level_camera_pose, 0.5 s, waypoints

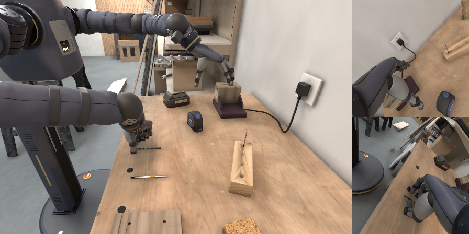R -130 382 476, 0 100 0, -4 0 100, 8, tips 18 30 106, 18 63 108, 6 44 74, -10 40 66, -22 39 60. L 127 218 624, 14 99 -3, -96 14 24, 96, tips 15 12 123, 21 -106 124, 4 -106 125, -13 -107 122, -28 -104 102. Camera 1269, 0 49 87, 100 1 0
R467596369500600500496500600008t500500500i500500500m500500500r500500500l500500500 L532555406514599497404514524096t500500500i500500500m500500500r500500500l500500500

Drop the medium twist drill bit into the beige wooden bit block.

R468600369500600500496500600009l500501499
